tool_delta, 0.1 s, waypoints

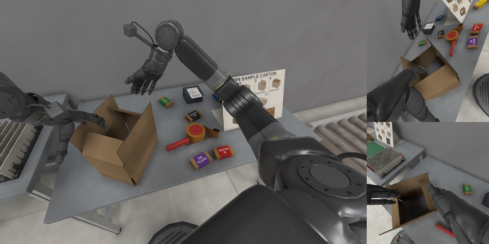R -147 315 410, -21 78 -59, -54 41 73, 23, tips 55 104 74, 25 135 106, 4 148 107, -16 136 106, -37 110 98. L -294 359 251, -6 97 -23, -23 -24 -94, 96, tips 17 31 114, 24 -126 114, 4 -148 107, -17 -140 103, -34 -109 99. Base. Head -32 46. Camera 670, 1 73 68, 100 -1 0

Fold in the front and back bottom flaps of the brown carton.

R468470512480479464501m500500500r500499500l500499500 L493460499507500500500t500500500i500501501m500500500r500500500l500500500 B500500500 E501500
